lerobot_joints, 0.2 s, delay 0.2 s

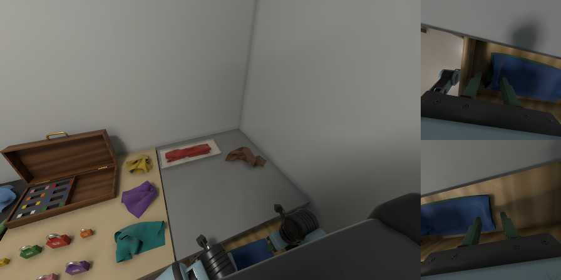R joints -15 20 5 120 25 -93 2, 242 -332 769, 9 8 -99, 8 -99 -8, 42. L joints 27 -1 -75 94 14 -95 80, 229 -90 767, 12 -6 -99, 6 -100 6, 42. Torso joints 519. Base. Head -17 37. Camera 92 -26 1457, 76 -24 -60, -30 -96 0
{"right_j1.pos": -14.6, "right_j2.pos": 20.1, "right_j3.pos": 5.2, "right_j4.pos": 120.1, "right_j5.pos": 25.1, "right_j6.pos": -92.7, "right_j7.pos": 1.8, "right_grip.pos": 38, "left_j1.pos": 27.5, "left_j2.pos": -0.6, "left_j3.pos": -74.9, "left_j4.pos": 93.8, "left_j5.pos": 13.7, "left_j6.pos": -94.7, "left_j7.pos": 80.1, "left_grip.pos": 38, "t1.pos": 518.6, "forward.pos": 0.0, "left.pos": 0.0, "turn_left.pos": 0.0, "pan.pos": -17.2, "tilt.pos": 37.2}

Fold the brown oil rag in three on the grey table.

{"right_j1.pos": -14.5, "right_j2.pos": 20.4, "right_j3.pos": 5.6, "right_j4.pos": 121.7, "right_j5.pos": 25.6, "right_j6.pos": -94.4, "right_j7.pos": 2.4, "right_grip.pos": 38, "left_j1.pos": 27.7, "left_j2.pos": -0.8, "left_j3.pos": -74.5, "left_j4.pos": 95.4, "left_j5.pos": 13.9, "left_j6.pos": -96.6, "left_j7.pos": 80.2, "left_grip.pos": 38, "t1.pos": 518.6, "forward.pos": 0.0, "left.pos": 0.0, "turn_left.pos": 0.0, "pan.pos": -17.2, "tilt.pos": 37.2}
